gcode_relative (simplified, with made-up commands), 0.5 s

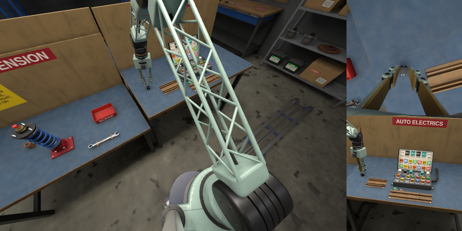R 882 352 913, -1 1 -100, 6 -100 -1, 37. Base. Camera 51 203 1585, 57 -5 -82, -9 -100 0

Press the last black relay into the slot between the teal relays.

G91 G1 X-0.6 Y1.9 Z-6.6 A-0.3 B-0.2 C0.9 S37.2
